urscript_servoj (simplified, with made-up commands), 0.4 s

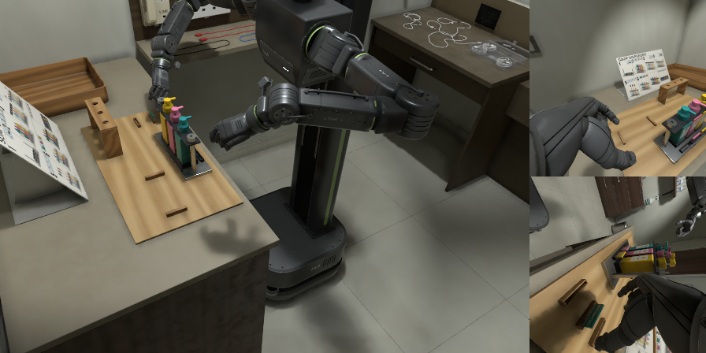R joints 62 79 -89 118 93 -23 -76, 456 -247 874, 57 0 -82, 0 100 0, 46, tips 13 -1 105, 13 79 106, 5 36 62, -9 34 55, -18 33 50. L joints 116 91 -111 123 104 -47 33, 438 268 1060, -7 -56 -83, -99 12 0, 31, tips 13 -9 105, 13 -70 106, 5 -36 62, -8 -34 56, -17 -33 50. Torso joints 717. Base. Camera 818 1045 1698, -41 -63 -66, -86 51 4
right: servoj([1.0852, 1.3796, -1.5538, 2.0652, 1.6276, -0.3939, -1.3230])
right: rq_move(111)
right: set_thumb([0.013, -0.001, 0.105])
right: set_index([0.013, 0.079, 0.106])
right: set_middle([0.005, 0.036, 0.062])
right: set_ring([-0.009, 0.034, 0.055])
right: set_little([-0.018, 0.033, 0.050])
left: servoj([2.0227, 1.5955, -1.9381, 2.1523, 1.8168, -0.8204, 0.5675])
left: rq_move(156)
left: set_thumb([0.013, -0.009, 0.105])
left: set_index([0.013, -0.070, 0.106])
left: set_middle([0.005, -0.036, 0.062])
left: set_ring([-0.008, -0.034, 0.056])
left: set_little([-0.017, -0.033, 0.050])
set_torso([0.717])
set_base([0.000, 0.000, 0.0000])

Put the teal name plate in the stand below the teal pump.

right: servoj([1.0847, 1.3786, -1.5543, 2.0650, 1.6249, -0.3933, -1.3203])
right: set_thumb([0.013, 0.000, 0.105])
right: set_middle([0.005, 0.036, 0.063])
right: set_little([-0.018, 0.033, 0.049])
left: servoj([1.9987, 1.6871, -1.9389, 2.1259, 1.8672, -0.7636, 0.5769])
left: set_middle([0.005, -0.037, 0.062])
left: set_little([-0.018, -0.033, 0.049])
set_base([0.000, 0.000, -0.0002])
